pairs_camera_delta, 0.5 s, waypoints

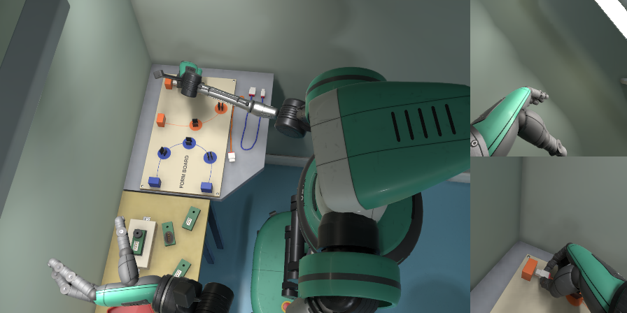R -191 -260 1656, -30 30 91, 14 -93 35, 3, tips 17 34 124, 17 57 125, 6 46 63, -10 44 55, -22 42 51. L -232 140 757, -58 -74 34, 81 -54 20, 96, tips 15 12 123, 21 -106 124, 4 -106 125, -13 -107 122, -28 -104 102. Base. Camera 1440, -4 -40 -91

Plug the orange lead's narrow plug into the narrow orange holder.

R: position x=-9 y=+0 z=+0 rotation rx=+0.1 ry=+1.3 rz=+2.8 grip=-3 thumb thumb_x=+2 thumb_y=+14 thumb_z=-4 index index_x=+2 index_y=-15 index_z=-6 middle middle_x=+0 middle_y=+0 middle_z=+0 ring ring_x=+0 ring_y=+0 ring_z=+0 little little_x=+1 little_y=-1 little_z=+1 | L: position x=+0 y=+0 z=+0 | base forward=+0 left=+0 turn_left=+0.0
